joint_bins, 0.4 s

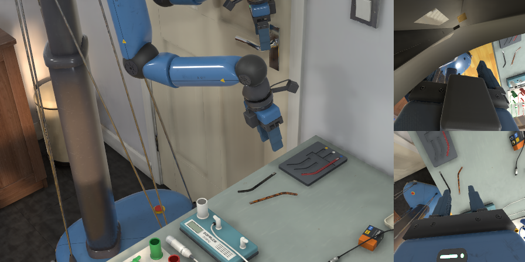R joints 34 0 105 10 -95 124, 427 -404 976, 23 5 -97, 40 -92 5, 42. L joints -32 14 104 -4 -113 31, 463 -12 1063, 11 0 -99, 0 -100 0, 94. Torso joints 845. Camera 209 -1690 1947, 2 81 -58, 100 -6 -6

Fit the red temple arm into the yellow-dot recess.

108 145 83 160 169 125 41 113 129 134 115 134 138 255 128
